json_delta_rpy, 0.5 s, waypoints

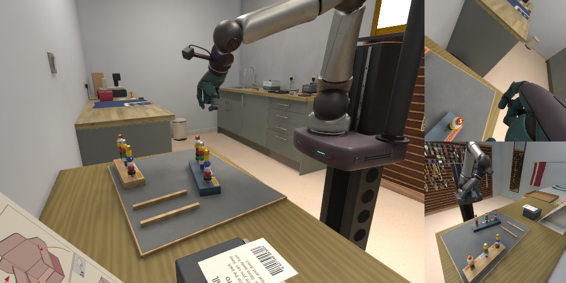R 513 -40 211, 0 0 -100, 15 -99 0, 30, tips 15 16 107, 16 78 108, 7 43 74, -10 40 66, -21 39 60. Base. Camera 704 667 334, -27 -92 -30, -96 29 -2

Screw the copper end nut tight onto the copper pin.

{"arm": {"position": {"x": -21.5, "y": 1.1, "z": 41.4}, "rotation": {"roll": 0.0, "pitch": 0.0, "yaw": 9.1}, "thumb": {"thumb_x": -0.1, "thumb_y": -0.2, "thumb_z": 0.0}, "index": {"index_x": -0.2, "index_y": 0.0, "index_z": -0.1}, "middle": {"middle_x": 0.0, "middle_y": 0.4, "middle_z": -0.3}, "ring": {"ring_x": -0.2, "ring_y": -0.2, "ring_z": -0.7}, "little": {"little_x": -0.5, "little_y": 0.0, "little_z": 0.1}}, "base": {"forward": 0.0, "left": -0.1, "turn_left": 0.0}}
